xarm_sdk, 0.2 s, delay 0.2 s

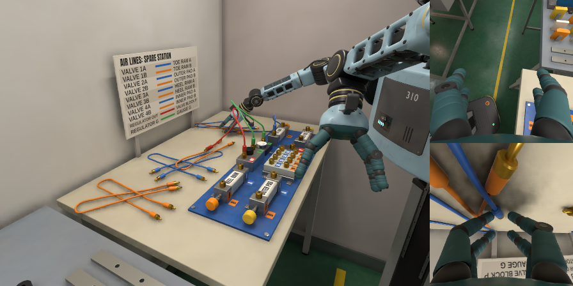R 524 -633 31, 65 -21 -73, 31 95 0, 20, tips 19 -19 131, 19 18 131, -19 18 131, -19 -18 131. L 346 201 243, 22 60 -77, 94 -35 0, 112, tips 19 66 131, 19 -66 131, -19 -66 131, -19 66 131. Base. Camera 564 616 495, 1 -92 -40, -100 0 -2
right.set_servo_cartesian([524.3, -633.4, 30.9, 180.0, 42.9, 161.8])
right.set_gripper_position(155)
right.move_thumb(19.0, -18.6, 130.6)
right.move_index(18.6, 18.0, 131.1)
right.move_middle(-18.6, 18.1, 131.1)
right.move_ring(-18.6, -18.4, 131.3)
left.set_servo_cartesian([345.6, 200.9, 242.8, 179.9, -40.0, 69.8])
left.set_gripper_position(850)
left.move_thumb(18.6, 66.1, 131.1)
left.move_index(18.6, -66.1, 131.0)
left.move_middle(-18.6, -66.1, 131.0)
left.move_ring(-18.6, 66.1, 131.0)
base.move(0.0, 0.0, 0.0)

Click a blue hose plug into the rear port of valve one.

right.set_servo_cartesian([517.2, -631.3, 25.7, 179.9, 42.8, 161.8])
right.set_gripper_position(160)
right.move_index(18.6, 18.5, 130.8)
right.move_middle(-18.6, 17.6, 131.0)
right.move_ring(-18.6, -17.7, 131.0)
left.set_servo_cartesian([345.7, 200.7, 242.8, 179.9, -40.0, 69.8])
base.move(0.0, 0.2, 0.0)
